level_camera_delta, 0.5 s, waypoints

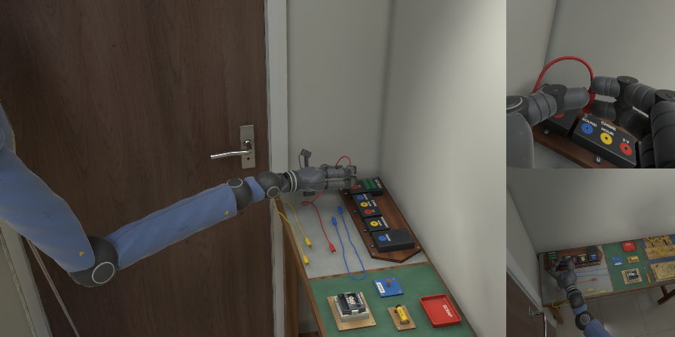R 243 973 1481, 92 12 38, 40 -30 -86, 0, tips 0 -13 158, 15 10 160, -15 10 160. Base. Camera 1092, -2 54 84, 100 4 0

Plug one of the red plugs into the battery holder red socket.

R526528544520500490499t500516490i500487493m500486492 B500500500
